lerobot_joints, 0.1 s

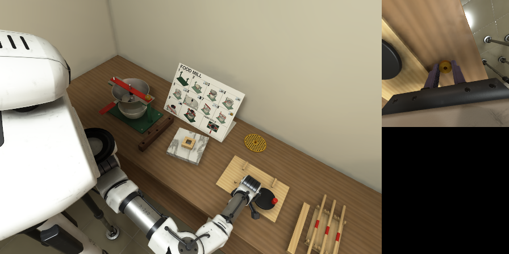R joints 77 89 -106 97 87 -74 -78, 689 -260 814, 0 0 -100, -99 -13 0, 29. Torso joints 675. Base. Camera 267 -420 1786, 38 52 -77, 86 -51 8
{"j1.pos": 77.4, "j2.pos": 89.1, "j3.pos": -106.4, "j4.pos": 96.7, "j5.pos": 86.9, "j6.pos": -73.6, "j7.pos": -77.5, "grip.pos": 26, "t1.pos": 675.3, "forward.pos": 0.0, "left.pos": 0.0, "turn_left.pos": 0.0}

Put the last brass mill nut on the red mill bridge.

{"j1.pos": 78.9, "j2.pos": 91.4, "j3.pos": -103.5, "j4.pos": 102.6, "j5.pos": 87.1, "j6.pos": -74.5, "j7.pos": -76.9, "grip.pos": 1, "t1.pos": 675.3, "forward.pos": -0.1, "left.pos": -0.1, "turn_left.pos": 0.0}
